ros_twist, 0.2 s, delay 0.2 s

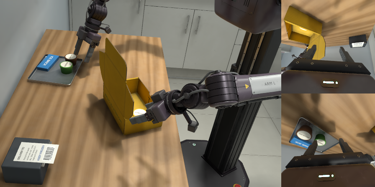R 589 -398 90, 40 8 -91, -16 99 1, 75. L 626 147 178, 31 -67 -67, 91 41 0, 80. Base. Camera 1077 735 784, -48 -65 -58, -84 54 10

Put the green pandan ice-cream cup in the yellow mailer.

right_twist: {linear: {x: 0.037, y: -0.034, z: -0.009}, angular: {x: 0.01, y: 0.01, z: -0.05}}
right_gripper: {position: 0.075}
left_twist: {linear: {x: 0.000, y: 0.000, z: 0.000}, angular: {x: 0.00, y: 0.00, z: 0.00}}
left_gripper: {position: 0.080}
cmd_vel: {linear: {x: 0.000, y: 0.000}, angular: {z: 0.00}}
